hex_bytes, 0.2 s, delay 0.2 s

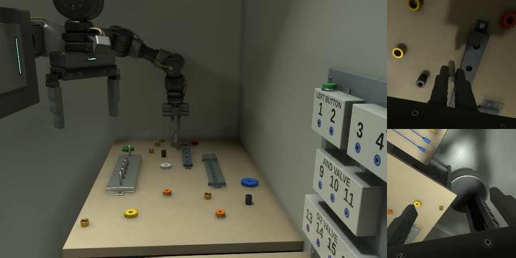R -199 160 671, 0 100 0, -64 0 -77, 110. L -74 427 1501, 0 100 1, 100 -1 6, 11. Base. Camera 517, 0 27 96, 100 0 0

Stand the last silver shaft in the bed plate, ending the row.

8008008008008008000006956507EC800800800FFF800800800
